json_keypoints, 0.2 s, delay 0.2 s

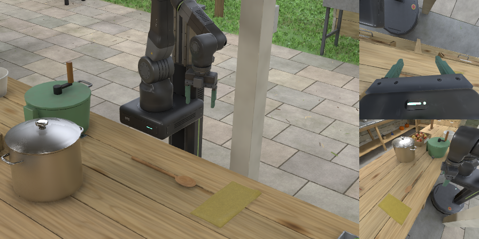R 197 339 1016, 0 0 -100, -33 95 0, 86. Camera 1665 1401 1883, -70 -55 -46, -63 78 2
{"arm": {"points": [197.9, 339.8, 1136.2, 214.7, 289.1, 1016.3, 180.0, 389.5, 1016.0]}}

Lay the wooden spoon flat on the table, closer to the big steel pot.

{"arm": {"points": [256.4, 344.4, 1099.0, 283.1, 309.6, 979.1, 230.7, 379.2, 978.9]}}
